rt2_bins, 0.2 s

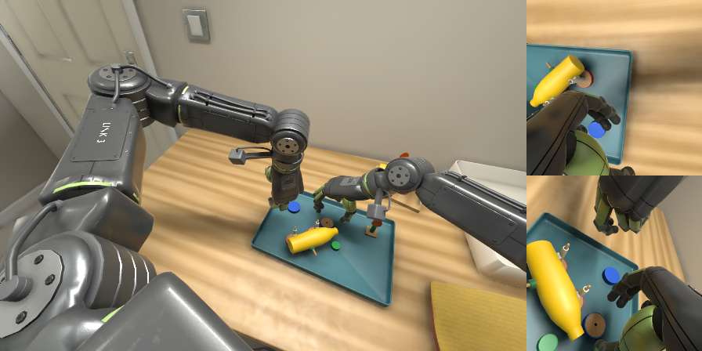R 480 124 865, 1 1 -100, 0 100 1, 50, tips 15 14 124, 24 79 125, 6 79 125, -10 40 66, -21 39 60. L 421 281 916, 43 58 -69, 37 58 72, 56, tips 14 -11 124, 24 -82 125, 6 -82 125, -10 -40 66, -22 -40 59. Base. Camera 88 52 1348, 57 44 -70, 61 -79 0

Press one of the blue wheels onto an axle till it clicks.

0 127 128 114 126 129 127 121 128 128 128 128 128 128 128 128 128 128 128 128 128 128 128 128 128 128 128 128 128 106 128 128 128 128 128 128 128 128 128 128 128 128 128 128 128 128 128 128
